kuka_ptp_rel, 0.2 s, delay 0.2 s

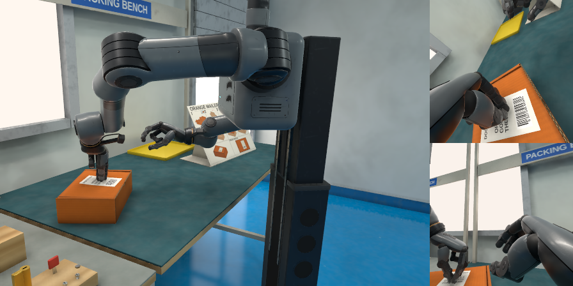R joints -62 20 -15 144 52 16 -8, 353 -247 1004, 82 33 -47, 57 -52 64, 27, tips 17 25 124, 25 68 125, 6 68 125, -13 41 67. L joints 86 25 -103 89 98 -22 -13, 501 -141 914, 0 -1 -100, -5 100 -1, 0, tips 16 -43 123, 24 -51 124, 6 -49 123, -14 -43 57. Torso joints 751. Base. Camera 320 924 1299, -17 -95 -24, -99 17 4

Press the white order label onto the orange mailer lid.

R: PTP_REL {A1 -0.05, A2 0.05, A3 0.01, A4 0.04, A5 0.00, A6 0.04, A7 0.04}
R: GRIP(27.1)
L: PTP_REL {A1 2.90, A2 0.42, A3 -4.14, A4 3.69, A5 -5.52, A6 3.85, A7 8.08}
